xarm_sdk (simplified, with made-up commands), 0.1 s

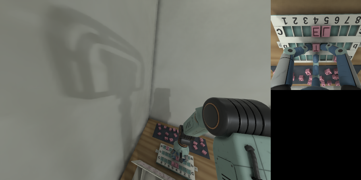R 411 -124 34, 0 0 -100, 87 49 0, 30, tips 0 -23 146, 20 12 146, -19 11 146. Base. Camera 65 203 742, 90 -7 -44, -7 -100 0
arm.set_servo_cartesian([411.3, -124.1, 34.0, -179.9, 0.2, 119.3])
arm.set_gripper_position(179)
arm.move_thumb(0.0, -23.4, 146.4)
arm.move_index(20.1, 11.6, 146.1)
arm.move_middle(-19.2, 11.0, 145.8)
base.move(0.0, 0.0, 0.0)

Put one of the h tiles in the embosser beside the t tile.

arm.set_servo_cartesian([411.4, -124.1, 42.8, -179.9, 0.2, 119.3])
arm.set_gripper_position(181)
arm.move_thumb(0.0, -23.6, 146.4)
arm.move_index(20.2, 12.1, 146.1)
arm.move_middle(-20.2, 11.7, 146.0)
